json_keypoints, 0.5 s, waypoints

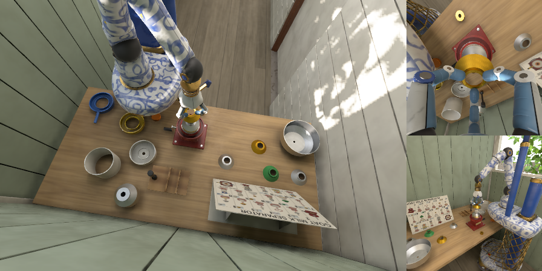R 215 285 250, 0 0 -100, 92 40 0, 35, tips 0 -26 133, 22 12 132, -22 13 132. Base. Camera 606 359 942, -39 -1 -92, -16 99 6
{"arm": {"points": [214.7, 285.5, 370.0, 189.3, 274.4, 250.0, 239.9, 296.3, 250.0], "thumb": [0.0, -26.3, 132.6], "index": [21.7, 12.5, 132.0], "middle": [-21.9, 13.0, 132.0]}, "base": [0.0, 0.0, 0.000]}

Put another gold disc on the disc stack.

{"arm": {"points": [214.1, 285.1, 326.9, 195.4, 276.9, 207.0, 232.4, 292.9, 206.9], "thumb": [0.0, -19.3, 129.4], "index": [10.7, 7.5, 126.0], "middle": [-11.9, 6.9, 126.0]}}
